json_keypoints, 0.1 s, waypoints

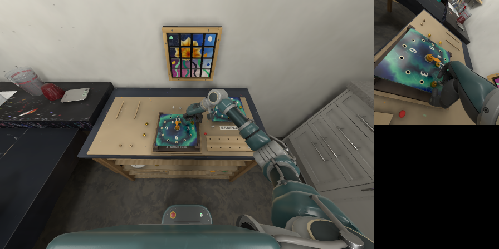R 570 -35 873, 1 1 -100, 20 98 1, 18, tips 16 23 106, 17 70 108, 6 43 75, -10 40 66, -21 39 60. Base. Head 0 54. Camera 127 -3 1454, 59 0 -81, 0 -100 0
{"arm": {"points": [569.5, -36.2, 992.9, 566.3, -53.8, 872.7, 573.9, -16.5, 873.1], "thumb": [16.3, 23.4, 106.1], "index": [17.0, 69.8, 107.6], "middle": [6.3, 43.4, 74.5], "ring": [-9.7, 39.9, 66.2], "little": [-21.3, 39.1, 59.8]}, "base": [0.0, 0.0, 0.000], "head": [-0.001, 0.941]}

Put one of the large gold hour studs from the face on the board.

{"arm": {"points": [569.5, -36.1, 986.6, 566.6, -52.4, 866.4, 573.6, -17.8, 866.7], "thumb": [16.8, 25.4, 105.7], "index": [17.5, 67.9, 106.7], "middle": [6.3, 43.4, 73.1], "ring": [-9.7, 40.0, 65.5], "little": [-21.4, 39.4, 59.0]}, "base": [0.8, 0.5, 0.001]}
